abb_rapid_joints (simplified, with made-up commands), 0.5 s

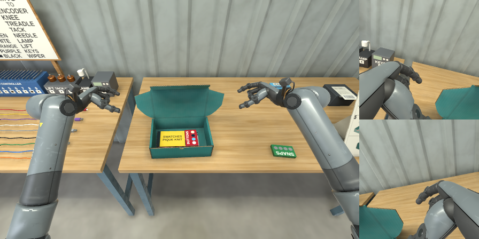R joints 16 42 -4 105 63 -55 49, 652 -249 210, 18 77 -62, 97 -23 -1, 49, tips 17 1 124, 27 88 125, 6 44 75, -13 40 67. L joints 12 24 6 112 46 -67 47, 627 245 211, 24 -75 -62, -95 -31 0, 50, tips 17 0 123, 28 -91 125, 6 -44 75, -13 -40 67. Torso joints 652. Base. Head 0 46. Camera 131 0 628, 69 0 -72, 0 -100 0
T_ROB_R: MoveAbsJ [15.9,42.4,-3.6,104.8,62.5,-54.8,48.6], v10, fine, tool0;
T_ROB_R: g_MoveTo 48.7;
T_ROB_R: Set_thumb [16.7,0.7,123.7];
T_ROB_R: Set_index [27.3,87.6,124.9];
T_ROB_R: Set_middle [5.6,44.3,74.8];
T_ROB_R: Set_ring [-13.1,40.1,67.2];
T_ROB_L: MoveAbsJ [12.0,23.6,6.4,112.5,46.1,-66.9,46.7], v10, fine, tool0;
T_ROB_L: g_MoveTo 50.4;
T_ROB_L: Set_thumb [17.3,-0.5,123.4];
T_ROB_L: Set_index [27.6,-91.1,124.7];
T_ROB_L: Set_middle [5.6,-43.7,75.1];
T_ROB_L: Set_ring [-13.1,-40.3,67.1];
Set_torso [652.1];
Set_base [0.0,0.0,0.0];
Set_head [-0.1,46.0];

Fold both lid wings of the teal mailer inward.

T_ROB_R: MoveAbsJ [26.2,37.8,-5.0,89.5,80.9,-56.8,29.7], v150, fine, tool0;
T_ROB_R: g_MoveTo 30.2;
T_ROB_R: Set_thumb [16.7,10.4,123.8];
T_ROB_R: Set_index [26.0,74.6,124.9];
T_ROB_R: Set_middle [5.6,44.3,74.6];
T_ROB_R: Set_ring [-13.0,40.2,67.1];
T_ROB_L: MoveAbsJ [20.2,23.0,6.3,98.9,62.8,-65.1,33.4], v150, fine, tool0;
T_ROB_L: g_MoveTo 17.7;
T_ROB_L: Set_thumb [17.3,-26.7,121.4];
T_ROB_L: Set_index [25.4,-66.7,122.9];
T_ROB_L: Set_middle [5.6,-43.7,72.1];
T_ROB_L: Set_ring [-13.1,-40.3,64.1];
